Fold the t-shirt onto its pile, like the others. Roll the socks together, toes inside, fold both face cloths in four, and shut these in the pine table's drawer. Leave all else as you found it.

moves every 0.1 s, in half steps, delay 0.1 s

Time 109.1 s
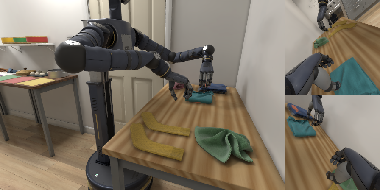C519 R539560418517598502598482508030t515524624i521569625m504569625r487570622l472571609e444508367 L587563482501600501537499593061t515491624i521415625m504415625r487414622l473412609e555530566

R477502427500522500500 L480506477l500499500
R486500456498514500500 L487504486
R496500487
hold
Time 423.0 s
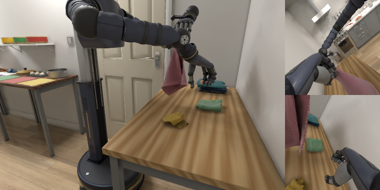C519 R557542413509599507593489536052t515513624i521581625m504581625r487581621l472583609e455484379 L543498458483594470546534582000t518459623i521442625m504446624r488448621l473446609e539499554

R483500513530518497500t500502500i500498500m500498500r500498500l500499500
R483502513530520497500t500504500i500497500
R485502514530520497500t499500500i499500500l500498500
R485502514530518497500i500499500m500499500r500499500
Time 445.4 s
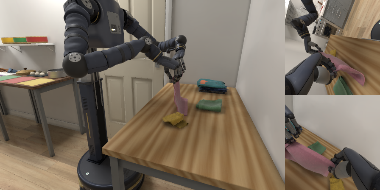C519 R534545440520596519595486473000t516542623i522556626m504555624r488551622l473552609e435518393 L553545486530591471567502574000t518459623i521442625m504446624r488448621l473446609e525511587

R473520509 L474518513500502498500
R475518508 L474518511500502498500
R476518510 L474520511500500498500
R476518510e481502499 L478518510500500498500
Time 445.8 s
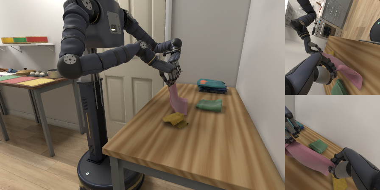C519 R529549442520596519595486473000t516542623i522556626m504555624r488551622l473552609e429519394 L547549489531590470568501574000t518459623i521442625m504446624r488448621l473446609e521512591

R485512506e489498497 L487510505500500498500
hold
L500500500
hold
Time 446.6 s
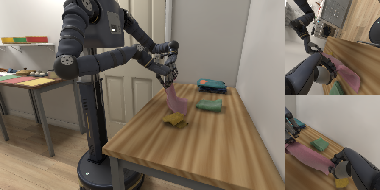C519 R524552444520596519595486473000t516542623i522556626m504555624r488551622l473552609e426520394 L543552490532590470567501574000t518459623i521442625m504446624r488448621l473446609e518513594

R472526511 L472528511500500498500
R472526511 L472528511
R474528511 L472528511
R474528511 L472528511500500498500
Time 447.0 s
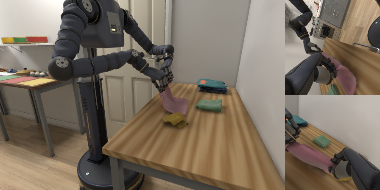C519 R518558446520596519595486473000t516542623i522556626m504555624r488551622l473552609e420521396 L537559493533589469567500574000t518459623i521442625m504446624r488448621l473446609e514514598

R472528511 L474526511
R472526511 L474526511500500498500
R472526511 L472528511
R474528511 L472528511
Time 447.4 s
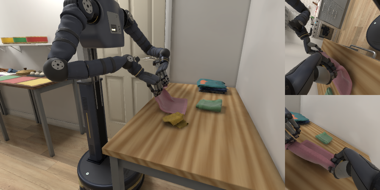C519 R512564449520596519595486473000t516542623i522556626m504555624r488551622l473552609e414522397 L531565495535589469567500574000t518459623i521442625m504446624r488448621l473446609e509515601

R475526508 L474526511500500498500
R485514506 L483514506
R494504501 L495504503
hold
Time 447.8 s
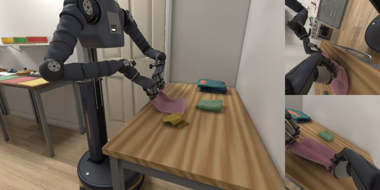C519 R507569451520596519595486473000t516542623i522556626m504555624r488551622l473552609e409523399 L526570497535588468567499574000t518459623i521442625m504446624r488448621l473446609e506516603

hold
R500500500
hold
R506498499502500501500 L506498499499498502500
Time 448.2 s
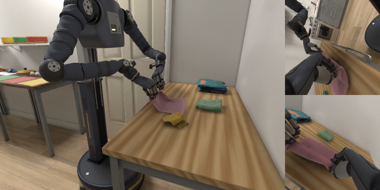C519 R507569451520596519595486473000t516542623i522556626m504555624r488551622l473552609e409523399 L526570497535588469567499574000t518459623i521442625m504446624r488448621l473446609e506516603

R517496494503502503500 L514494497499496504500
R526494489501502506500e532498490 L521492493500496506500
R529494491502500508500 L523492492500496508500
R527492491502498508500 L523492494500496508500
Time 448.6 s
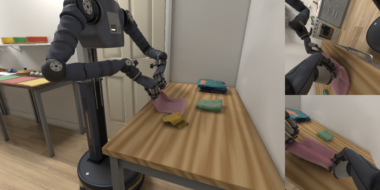C519 R510569450517596521595489472000t516542623i522556626m504555624r488551622l473552609e413523398 L528569496533589469566502575000t518459623i521442625m504446624r488448621l473446609e507516602

R527492491501500506500 L519492495500496506500
R527492491501500506500 L519492495500494506500
R525492492501500506500 L521492493500494506500
R529496491502500508500 L525496492500494508500
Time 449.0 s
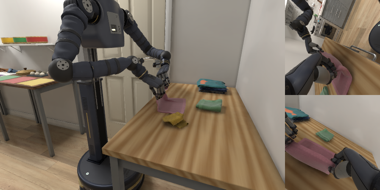C519 R516567448512597522596494472000t516542623i522556626m504555624r488551622l473552609e420523397 L533567495529591470563506578000t518459623i521442625m504446624r488448621l473446609e509516600

R534500489501500510500 L531502492501492514500
R538504488499500513500 L535504491500492516500
R538506488499500513500 L535506491500492516500
R538506488499500513500 L535506491500492516500
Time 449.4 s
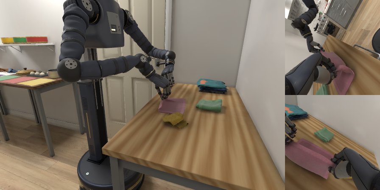C519 R523567446505597522596502472000t516542623i522556626m504555624r488551622l473552609e429523397 L539567493522593471557511581000t518459623i521442625m504446624r488448621l473446609e512517596

R536506489499500513500 L534504489500490516500
R534508489499500513500 L532508490500490516500
R532512490497500513500 L531514490500492515500
R532516490497498513500 L529516493500492515500
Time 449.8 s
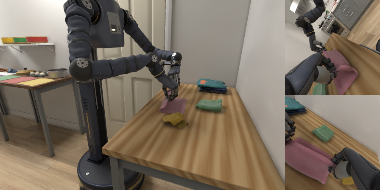C519 R531569443495597522595511472000t516542623i522556626m504555624r488551622l473552609e439523399 L546569491512595472550518585000t517459623i521442625m504446624r488448621l473446609e515518590

R531518490499498513500 L529518493500492515500
R531518490499500513500 L529518493500492515500
R531518490499500513500 L531516492501492514500
R527516491499500511500 L525516494501492512500
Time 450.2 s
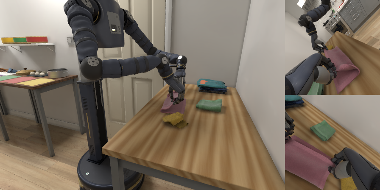C519 R538573441485597521594521473000t516542623i522556626m504555624r488551622l473552609e449522402 L552573489502596472542524587000t517459623i521442625m504445624r488448621l473446609e517520584

R519516495498498507500 L519518495499492511500
R514516497498498507500 L516518496498494509500
R514514497498500507500 L514516497498494509500
R515514494498500507500 L514516497500494508500
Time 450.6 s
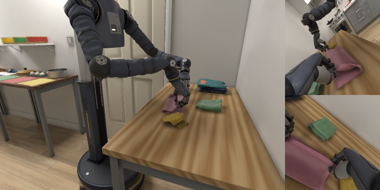C519 R542577440478596519593527474000t516542623i522556626m504555624r488551622l473552609e455521405 L557577488495596472535528589000t517459623i521442625m504445624r488448621l473446609e518521578

R515518494498498507500 L515516494500494506500
R512512497497498505500 L512512497497496505500
R504504499 L506504499499498502500
L500500500
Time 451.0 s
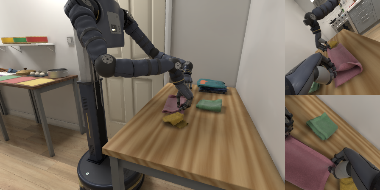C519 R545580439473595518591531474000t516542623i522556626m504555624r488551622l473552609e460521408 L560580487491595470530531590000t517459623i521442625m504445624r488448621l473446609e519522574

hold
R500500500
hold
R500502500 L502502500
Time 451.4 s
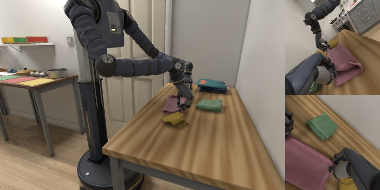C519 R545580439473595517591531474000t516542623i522556626m504555624r488551622l473552609e460521408 L560580487491595470529531590000t517459623i521442625m504445624r488448621l473446609e519522574

R500506500e503496497 L502506500502500500500
R498510500498500500500 L502508500504500499500
R500510500 L502510500
R500510502498500500500 L502510500502500501500
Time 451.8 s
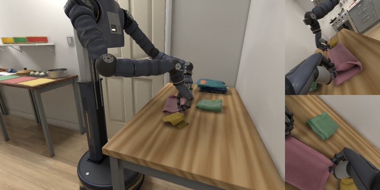C519 R545581439473595517591531474000t516542623i522556626m504555624r488551622l473552609e461520408 L560581487491596472529530591000t517459623i521442625m504445624r488448621l473446609e519522573

R500510502 L502510500504500501500
R500508502 L501508498
hold
L500500500
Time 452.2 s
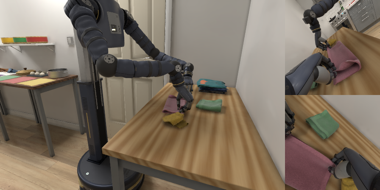C519 R545583439472595516591531473000t516542623i522556626m504555624r488551622l473552609e461521409 L560583487491596474529528592000t517459623i521442625m504445624r488448621l473446609e520522571

hold
hold
L500498502503500497500t500492497i499507498
L500498502507500496500t499493498m500501500
L501498504508500498500t499496499i500505499m499500500r500499500l500499500
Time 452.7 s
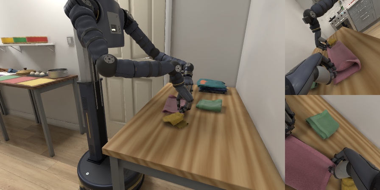C519 R545584439472595516591531473000t516542623i522556626m504555624r488551622l473552609e461521409 L561583487492596475530527592001t517459623i521442625m504445624r488448621l473446609e520522571

L501498504508500498500t499503501i500500499m500496501r500494500l500494500
L503498503507500496500t499507501i500497500m500494501r500492500l501494500
L503498503507500496500t498508501r500492500l500492500
L501498504508500498500t499509500i500494500m500494500r500493500l500493500
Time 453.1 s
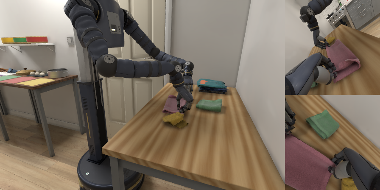C519 R545584439472595516591531473000t516542623i522556626m504555624r488551622l473552609e461521409 L561583488494598480530520593006t516462624i521441625m504442625r488443621l473442609e521521572

L499498504508500498500t499505500i500496500m500497500
L501498506507500496500t500503500i500497500m500497500r500496500l500496500
L502500510509500496500t500502500i500498500m500497500r500497500l500497500
L503500512510500498500m500498500
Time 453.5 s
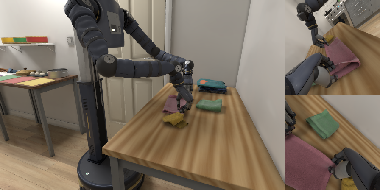C519 R545584439472595516591531473000t516542623i522556626m504555624r488551622l473552609e461521409 L561583489496599486530514594018t515470624i521436625m504437625r488436621l473435609e522520573

L503498512510500498500t500502500i500498500m500498500r500498500l500498500
L503498512510500498500l500498500
L503500512510500498500m500499500
L503500514508500498500
